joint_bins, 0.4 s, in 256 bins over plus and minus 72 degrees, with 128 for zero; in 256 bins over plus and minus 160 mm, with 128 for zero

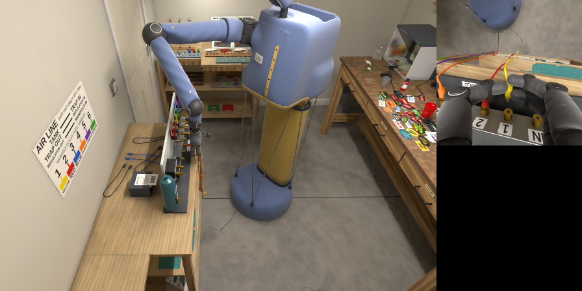R joints 101 15 -128 111 -62 2 129, 617 -67 919, -8 -15 -99, 60 78 -16, 1, tips 0 -14 159, 15 5 160, -15 13 161. Torso joints 839. Base. Camera 1272 923 2076, -47 -56 -69, -77 64 0

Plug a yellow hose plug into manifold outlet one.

128 130 127 125 128 129 122 0 128 128 128 128 128 128 128 128 128 128 128 128 128
